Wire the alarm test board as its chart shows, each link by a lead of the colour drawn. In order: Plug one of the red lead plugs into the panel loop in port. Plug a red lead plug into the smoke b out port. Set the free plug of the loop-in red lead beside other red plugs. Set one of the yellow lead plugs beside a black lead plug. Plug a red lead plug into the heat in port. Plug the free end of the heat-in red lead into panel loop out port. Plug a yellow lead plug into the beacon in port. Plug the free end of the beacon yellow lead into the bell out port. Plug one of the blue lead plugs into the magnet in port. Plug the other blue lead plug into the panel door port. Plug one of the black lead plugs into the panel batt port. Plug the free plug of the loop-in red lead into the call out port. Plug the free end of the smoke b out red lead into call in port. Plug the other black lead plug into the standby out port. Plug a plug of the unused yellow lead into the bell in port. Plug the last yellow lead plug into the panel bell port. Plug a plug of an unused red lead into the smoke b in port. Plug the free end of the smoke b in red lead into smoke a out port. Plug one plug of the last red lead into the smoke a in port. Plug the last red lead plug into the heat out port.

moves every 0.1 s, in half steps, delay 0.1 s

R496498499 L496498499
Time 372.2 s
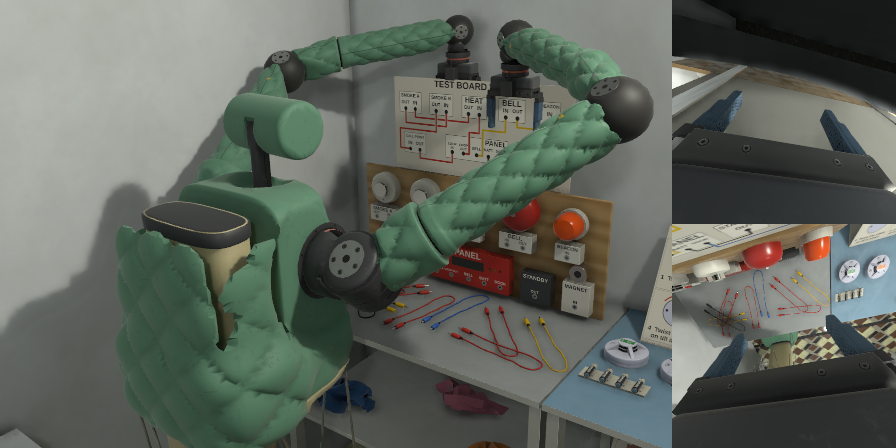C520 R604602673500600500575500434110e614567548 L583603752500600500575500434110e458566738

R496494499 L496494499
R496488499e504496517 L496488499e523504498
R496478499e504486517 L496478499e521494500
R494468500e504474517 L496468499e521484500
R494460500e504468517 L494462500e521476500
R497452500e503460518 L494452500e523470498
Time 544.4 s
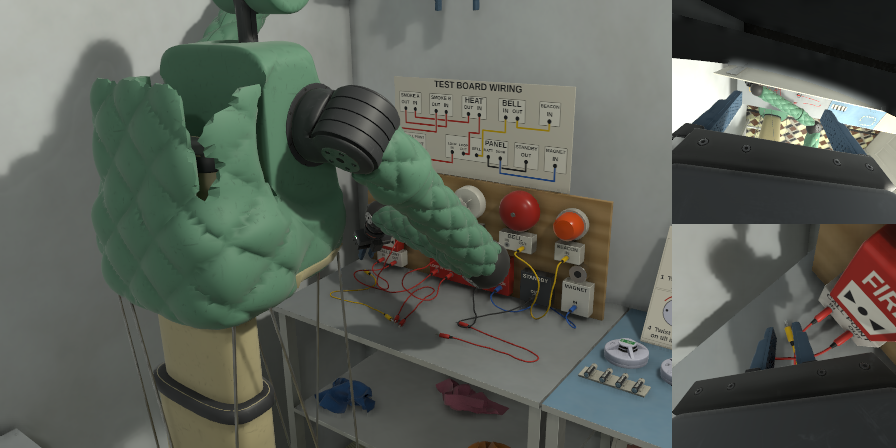C520 R512719762479582553593500537024e573666617 L583534752500600500575500434110e457497738

hold
hold
R495510509501494498495
R489526522501488498500
R486540530500486500500
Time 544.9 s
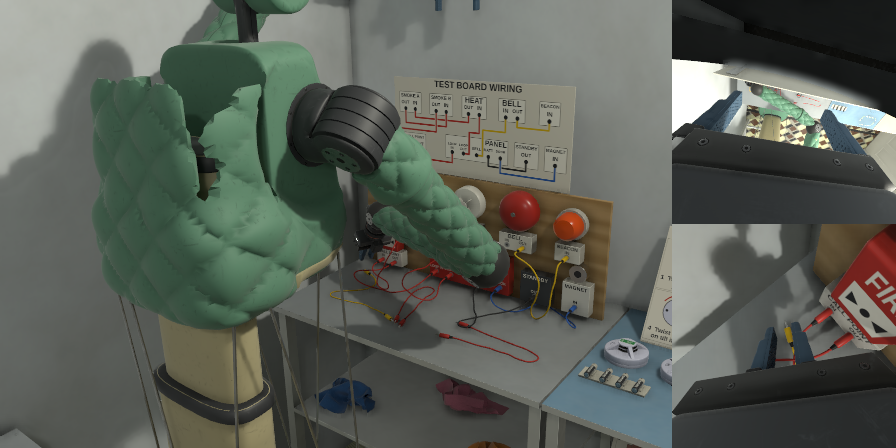C520 R511721763478582553592499539019e573666617 L583534752500600500575500434110e457497738

R487548528500486500500
R491548516
R497540503500496500500
R509520484
R514504470
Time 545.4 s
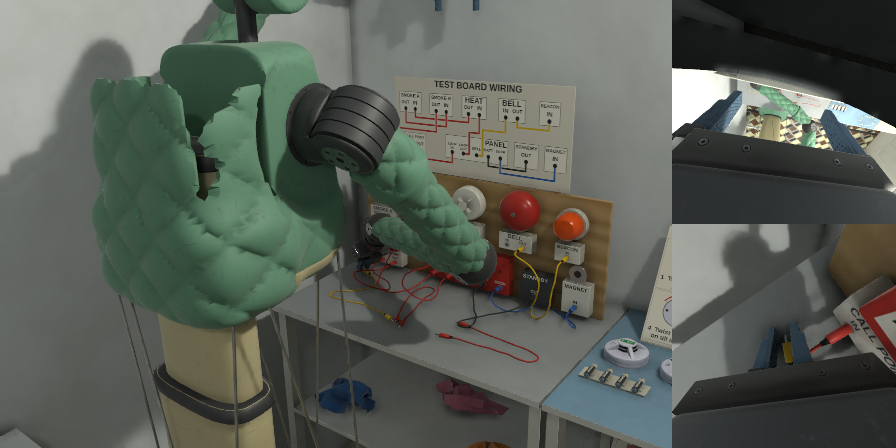C520 R509732768474582551589500546019e567667623 L583534753500600500575500434110e457497738

R515496466
R513496469
R507498480
R505498488
hold
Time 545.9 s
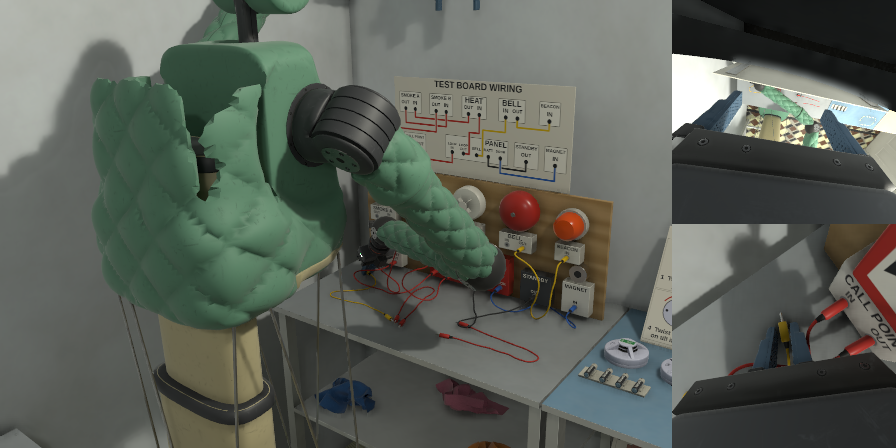C520 R512733762474582551589500546019e571668617 L583534752500600500575500434110e457497738

hold
hold
hold
R501496496502500501481
hold
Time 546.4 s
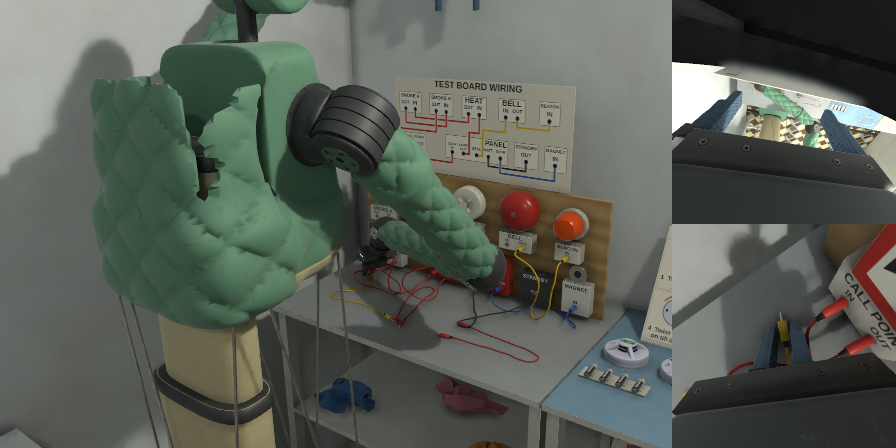C520 R513733762474582551589500546019e571668617 L583534752500600500575500434110e457497738

R500498497
hold
hold
hold
R483488514
R463480529e474488546
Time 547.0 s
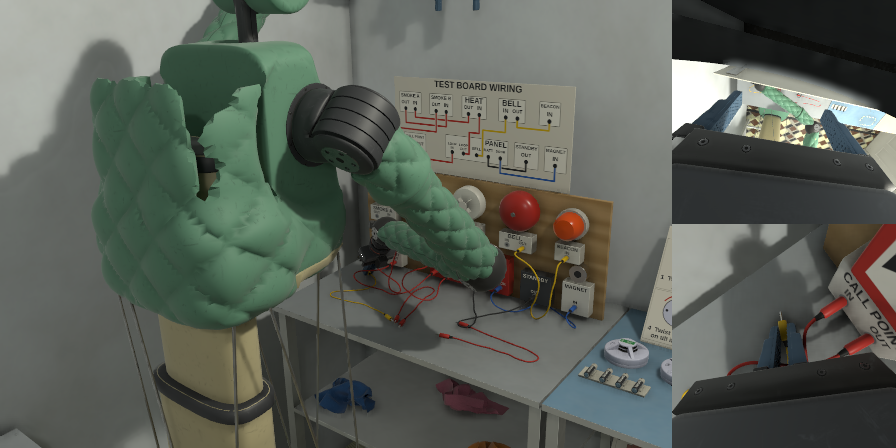C520 R513733762474582551589500546011e571668616 L583534752500600500575500434110e457497738

R429478532
R405482517
R390482478501504498500
R401482438501508498500
R422478403500510500500
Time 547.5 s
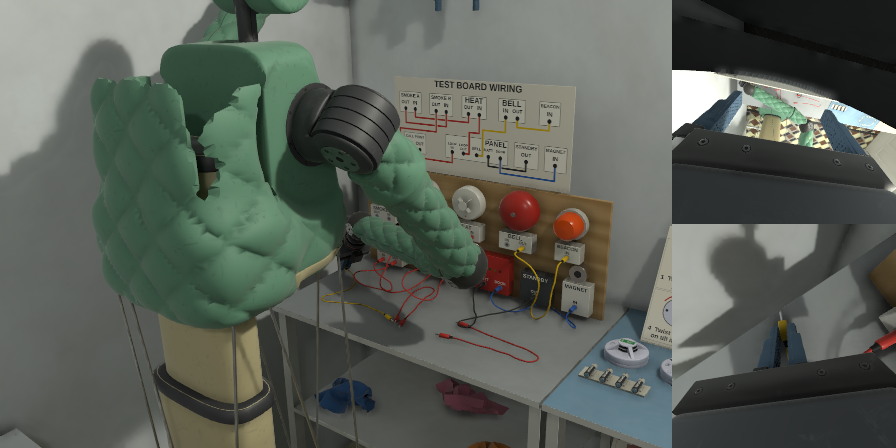C520 R492729764475582552589499545011e562670623 L583534753500600500575500434110e457497738

R441470390500512500500e502536439
R467460386500512500500
R486452383500514500500
R507448383499516502500
R523444386499520502500
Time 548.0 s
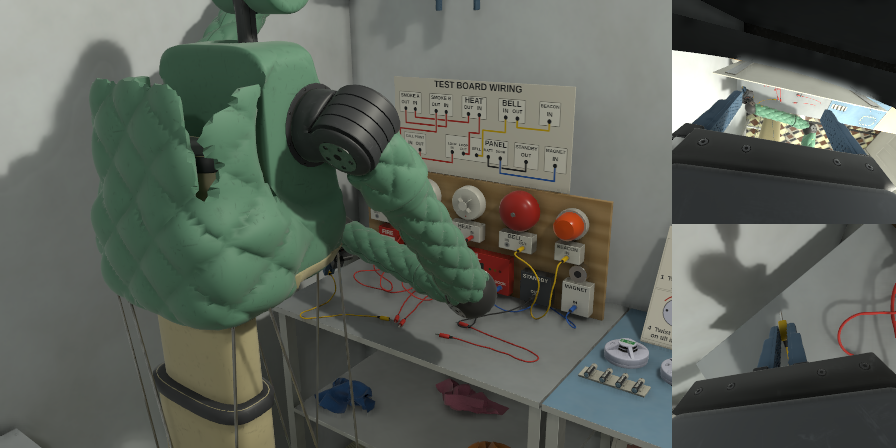C520 R482719736481582554594499534011e564679605 L583534752500600500575500434110e458497737

R542444394500522500500
R556444399500524500500e542502415
R576448407500526500500e547494416
R590450414500528500500e547488416
R603454424500530500500e545484418
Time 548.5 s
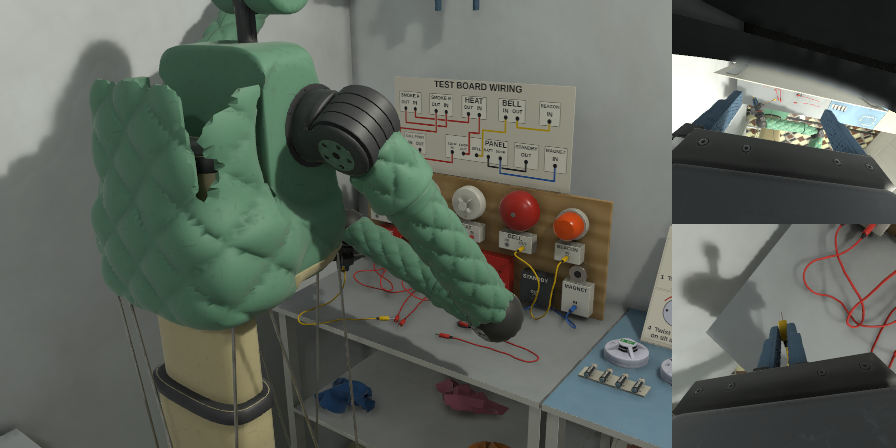C520 R495706711492582557599500514011e573682582 L583534752500600500575500434110e458497738

R608456431498530499500
R609458435498532499500
R611458434500532497500
R608460437501532498500e540470427
R613460440500532500500e544464429
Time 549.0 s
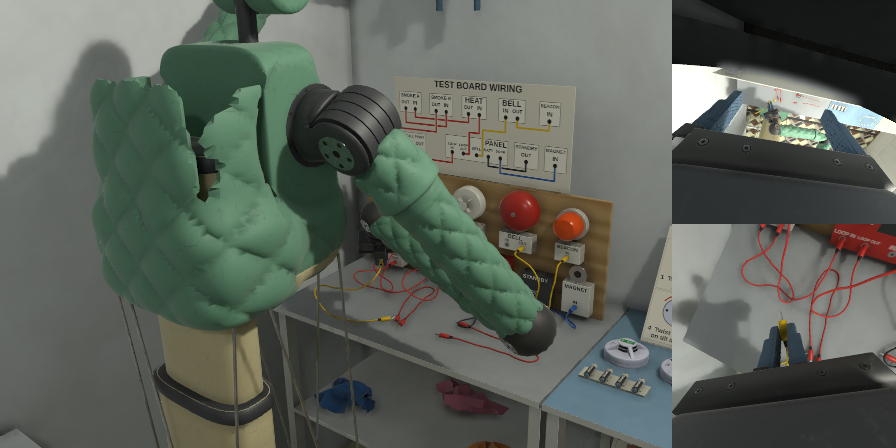C520 R523695694508582557599500487011e583678560 L583534752500600500575500434110e458497738

R617466447500532500500e541464435
R620472457498532499500e538466443
R625478469498532499500
R629484483501530498500
R626494496501528498500
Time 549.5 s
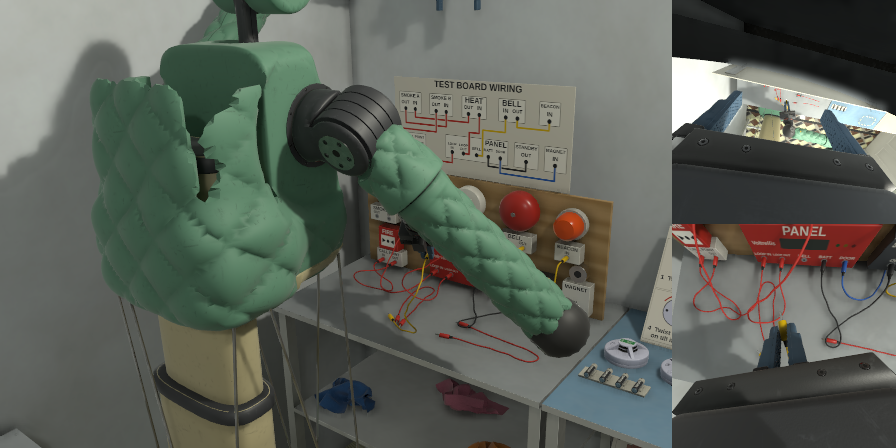C520 R555688683523582552592500460011e593670543 L584534752500600500575500434110e458497738

R625498506500528500500
R629502511500528500500e523478504
R625504516500526497500e522480511
R623504525500524497500e519484524
R607504535500518500500e512490536
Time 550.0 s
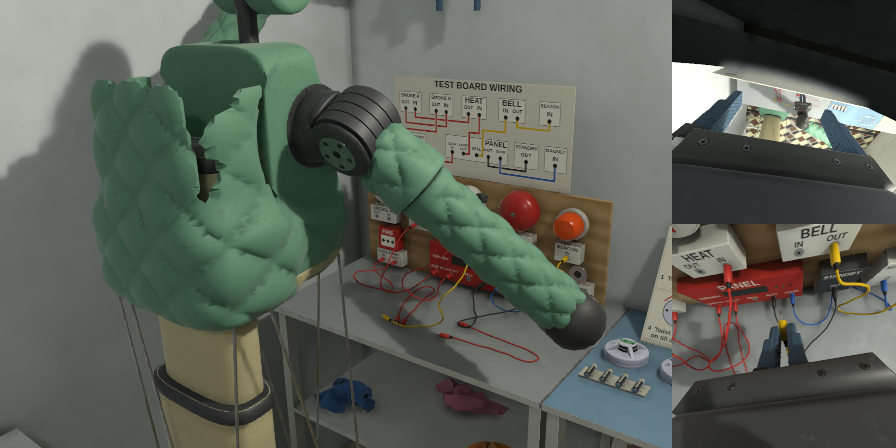C520 R588689686535582546580500439011e598664539 L583534752499600500575500434110e458498738

R580502538500512500500
R548500533
R520500522
R507496511
hold
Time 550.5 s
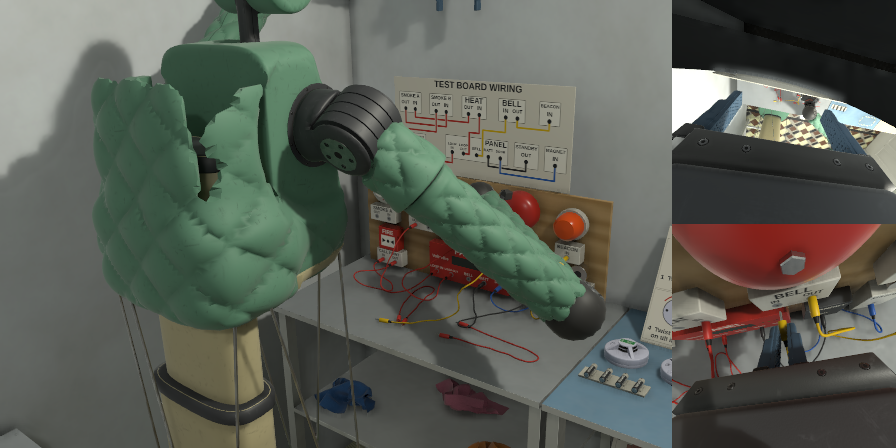C520 R604690694538582543575500434011e600662546 L584534752499600500575500434110e457497738

R497496500
hold
hold
hold
hold
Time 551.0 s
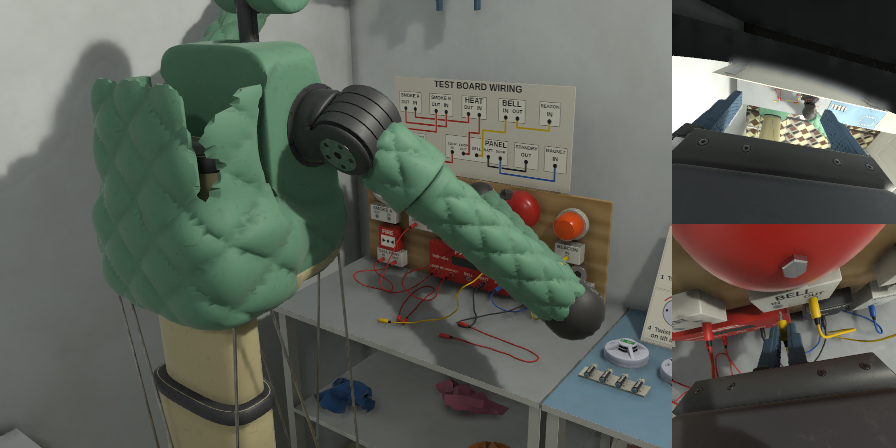C520 R604690694538582543575500434011e600662546 L583534752499600500575500434110e457497738

hold
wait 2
R494498500
hold
hold
R497496500
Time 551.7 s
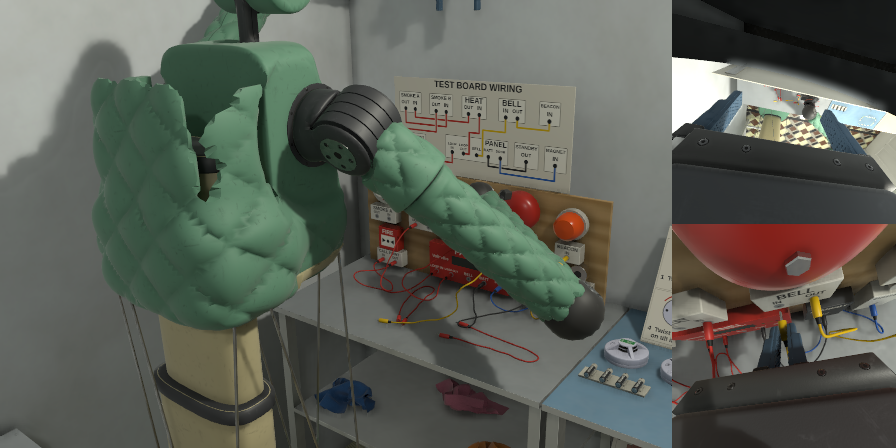C520 R603690694538582543575500434011e600662546 L583534752500600500575500434110e457497738

hold
R499496502
R502498507500502500500
R507498511
R508496512
R510496513
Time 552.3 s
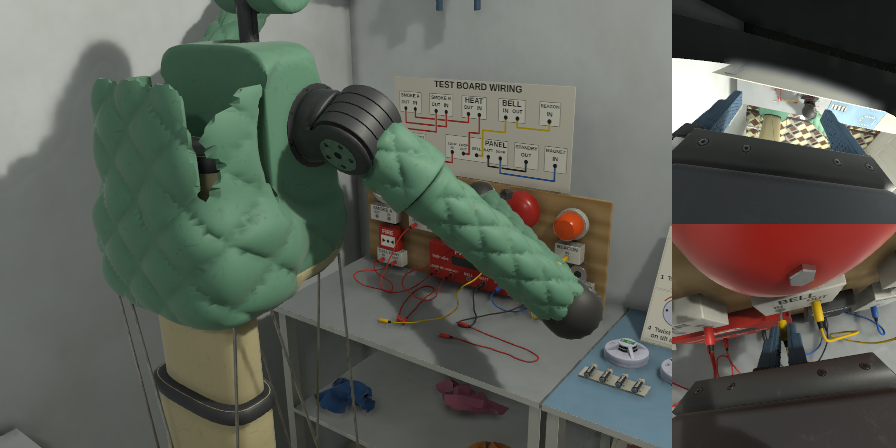C520 R605691696538582543574500433011e600663548 L583534752500600500575500434110e457497738

R513496516
R513496519
R515496520
R516496521
R511496515
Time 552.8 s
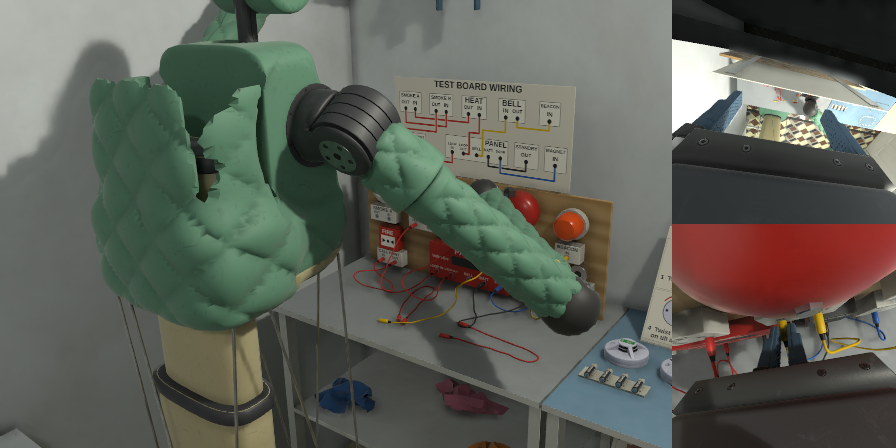C520 R607691698537583542574500433011e600662551 L583534751500600500575500434110e458497738

R508496512
R505496507
R503496505
hold
hold
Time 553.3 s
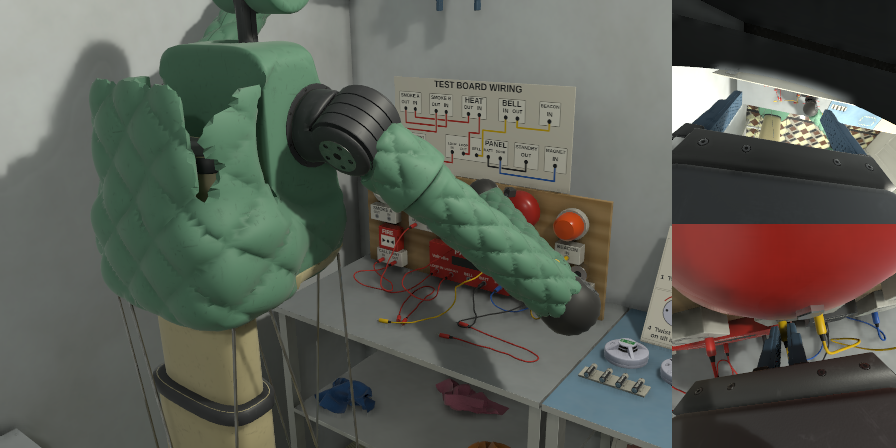C520 R607691698537583542574500433011e600662551 L584534752499600500575500434110e458498738

hold
R499496502
R496496499
R494496498
hold
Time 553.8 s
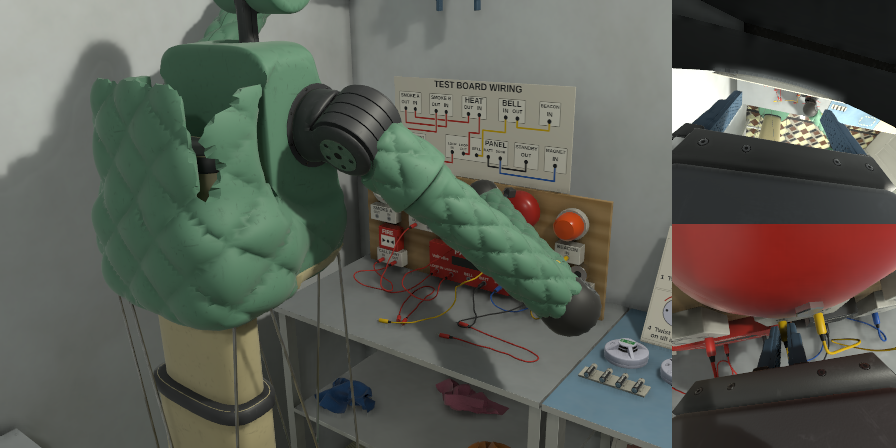C520 R607691698538582543574500433011e600663551 L584534752499600500575500434110e458497738

R494496498500500500500
hold
R494496498500500500513
hold
hold
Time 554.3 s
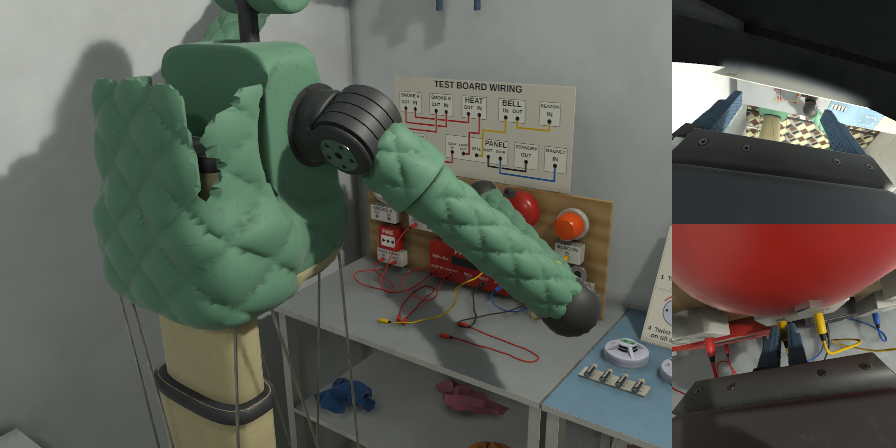C520 R607691698538582543574500433011e600663550 L583534752500600500575500434110e457497738

hold
R494492498
R488476490e509492508
R475456477500496500500
R451446456500478500500
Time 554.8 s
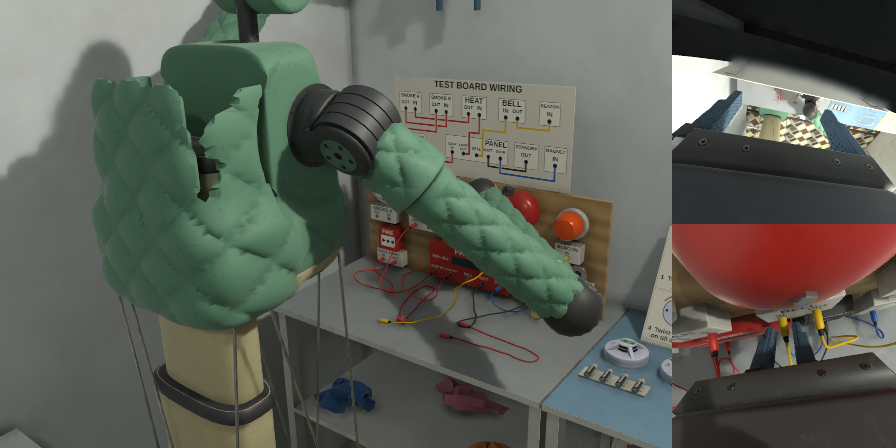C520 R605688697538582543575500433024e601662549 L583534752499600500575500434110e457497738

R426448438500456500500
R412474437498438499500
R400504442498426499500
R388532453499424502500e517460439
R377544460500424503500e512468458
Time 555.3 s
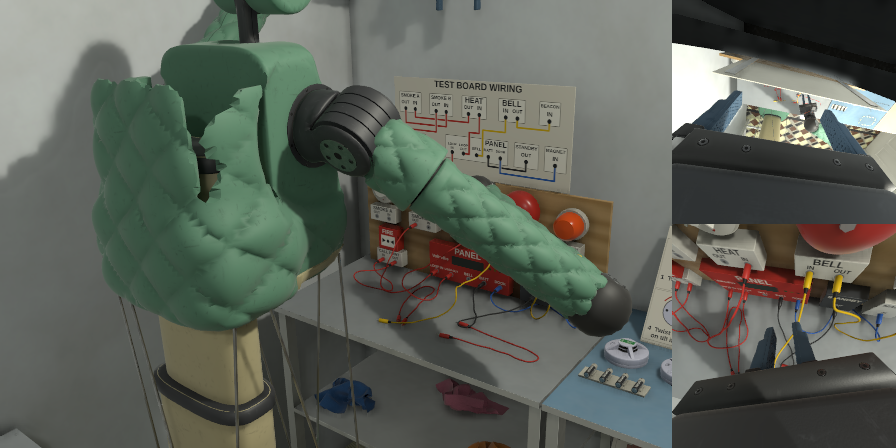C520 R586682682516582555597499474024e606653532 L583534751500600500575500434110e457497738

R371550464499426502500e508480475
R370554469500428500500e505490491
R370556472502428501500
R371558473500426503500
R376560477499424502500
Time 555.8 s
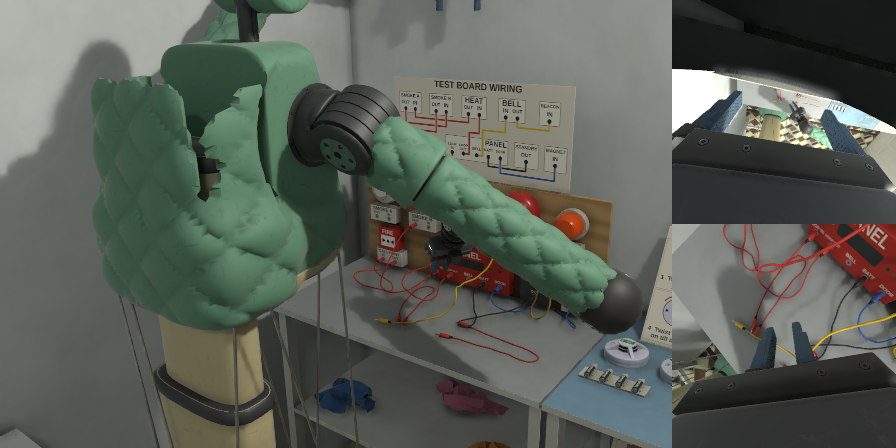C520 R554696673480582554593499537024e608648525 L583534752499600500575500434110e457497738

R384560486500422500500
R404564503500422500500
R423568514499426502500
R452560514499448502500
R474548507500472500500
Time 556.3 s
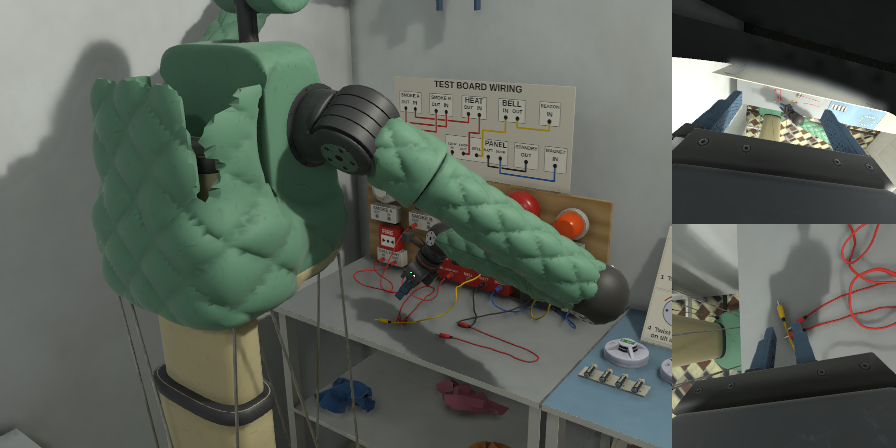C520 R530712673451582530551500586024e609651541 L584534752499600500575500434110e458497738

R490530499
R494512498500496500500
R496502499
hold
hold
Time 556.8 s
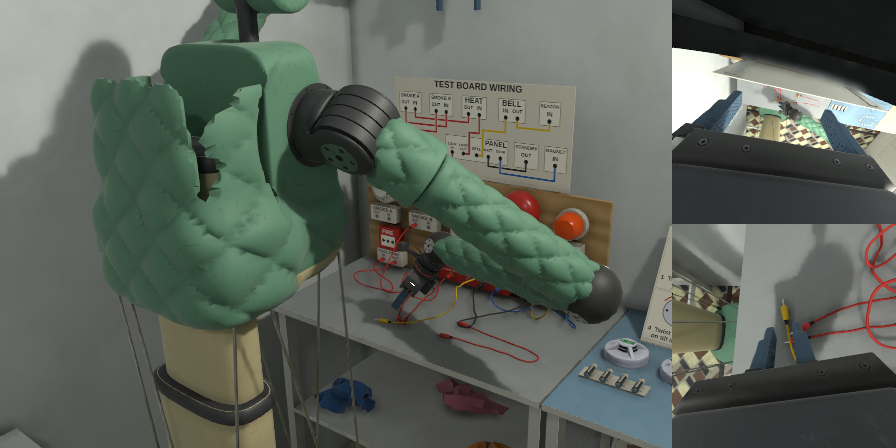C520 R528718673448582526544500590024e607653545 L583534751500600500575500434110e457497738

hold
hold
R497498500
R498498499
R498498499
